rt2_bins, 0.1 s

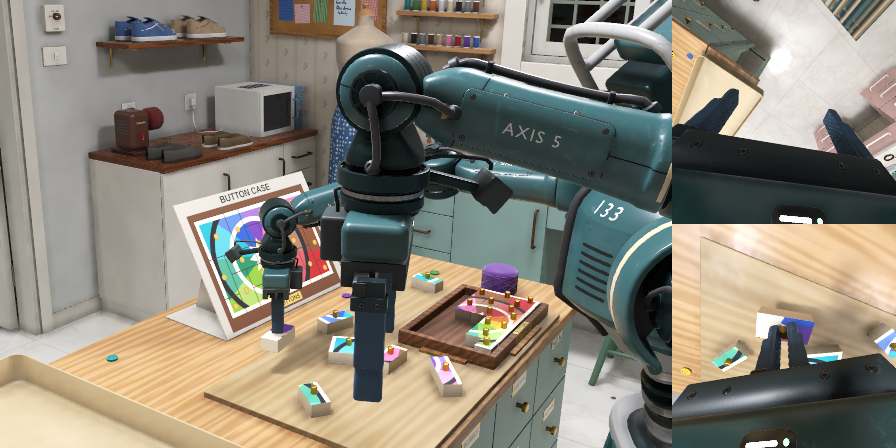R 614 -270 964, 0 0 -100, 14 -99 0, 10. L 372 452 1290, 0 0 -100, 0 100 0, 110. Base. Camera 328 1016 1569, 13 -95 -30, -99 -15 2

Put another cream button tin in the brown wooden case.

0 112 117 131 129 128 141 254 128 128 128 128 128 128 0 128 128 128
